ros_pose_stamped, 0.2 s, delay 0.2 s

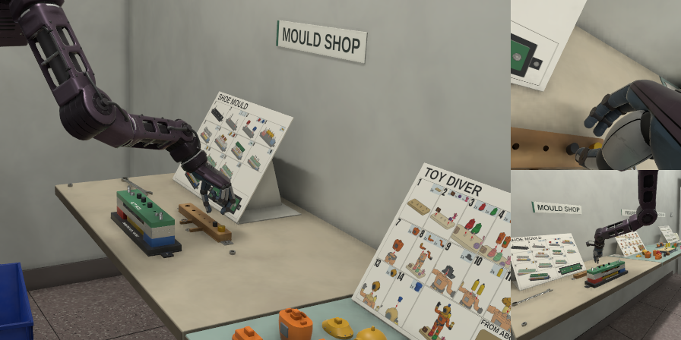R 430 -357 64, 0 0 -100, 71 -70 0, 21, tips 13 23 104, 20 56 106, 6 56 105, -8 34 56, -18 33 50. Base. Camera -592 -1534 594, 67 69 -27, 72 -69 4
pose: {position: {x: 0.4303, y: -0.3570, z: 0.0642}, orientation: {x: -0.923, y: -0.386, z: 0.002, w: 0.001}}
gripper: {position: 0.0208}
thumb: {thumb_x: 0.0126, thumb_y: 0.0226, thumb_z: 0.1045}
index: {index_x: 0.0201, index_y: 0.0564, index_z: 0.1056}
middle: {middle_x: 0.0056, middle_y: 0.0558, middle_z: 0.1049}
ring: {ring_x: -0.0081, ring_y: 0.0340, ring_z: 0.0558}
little: {little_x: -0.0179, little_y: 0.0330, little_z: 0.0498}
base: {forward: 0.0000, left: 0.0000, turn_left: 0.000}

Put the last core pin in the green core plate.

pose: {position: {x: 0.4290, y: -0.3574, z: 0.0618}, orientation: {x: -0.923, y: -0.386, z: 0.001, w: 0.001}}
gripper: {position: 0.0213}
thumb: {thumb_x: 0.0126, thumb_y: 0.0227, thumb_z: 0.1045}
index: {index_x: 0.0200, index_y: 0.0571, index_z: 0.1056}
middle: {middle_x: 0.0057, middle_y: 0.0557, middle_z: 0.1049}
ring: {ring_x: -0.0081, ring_y: 0.0340, ring_z: 0.0559}
little: {little_x: -0.0175, little_y: 0.0329, little_z: 0.0490}
base: {forward: 0.0000, left: -0.0001, turn_left: 0.000}
